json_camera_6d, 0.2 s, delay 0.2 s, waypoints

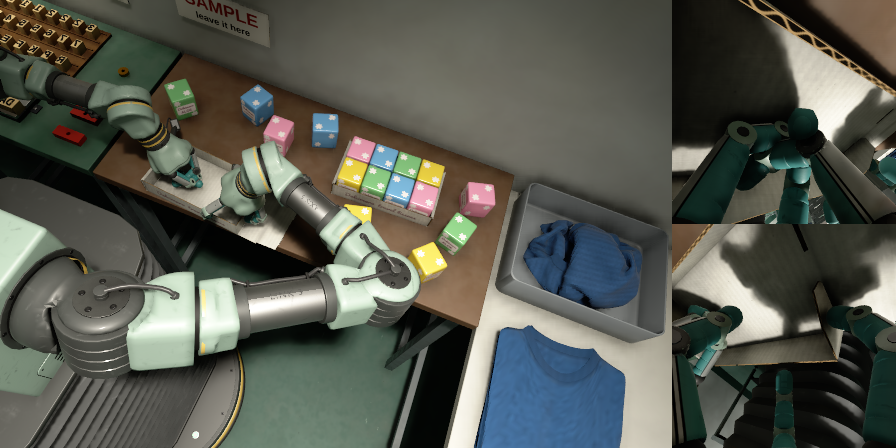R -227 -41 952, -46 22 86, 2 97 -24, 80, tips 0 -48 147, 42 25 146, -41 24 146. L -318 -85 1027, 31 56 77, 80 -59 12, 34, tips 0 -31 98, -16 8 123, 15 21 106. Base. Camera 907, 9 -44 -90
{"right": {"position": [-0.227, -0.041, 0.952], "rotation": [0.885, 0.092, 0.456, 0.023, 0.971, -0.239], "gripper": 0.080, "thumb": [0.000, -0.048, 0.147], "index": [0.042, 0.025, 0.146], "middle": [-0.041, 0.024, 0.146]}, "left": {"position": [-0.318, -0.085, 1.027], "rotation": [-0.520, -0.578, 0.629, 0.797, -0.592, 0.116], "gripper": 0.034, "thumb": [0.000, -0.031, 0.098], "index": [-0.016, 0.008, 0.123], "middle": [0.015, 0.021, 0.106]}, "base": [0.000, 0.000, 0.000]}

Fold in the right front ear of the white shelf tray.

{"right": {"position": [-0.253, -0.048, 0.955], "rotation": [0.883, 0.085, 0.462, 0.029, 0.972, -0.234], "gripper": 0.080, "thumb": [0.000, -0.047, 0.146], "index": [0.043, 0.023, 0.147], "middle": [-0.041, 0.024, 0.146]}, "left": {"position": [-0.323, -0.075, 1.043], "rotation": [-0.526, -0.570, 0.631, 0.796, -0.591, 0.131], "gripper": 0.019, "thumb": [0.000, -0.011, 0.128], "index": [0.017, -0.017, 0.028], "middle": [0.000, 0.005, 0.027]}, "base": [0.000, 0.000, 0.000]}
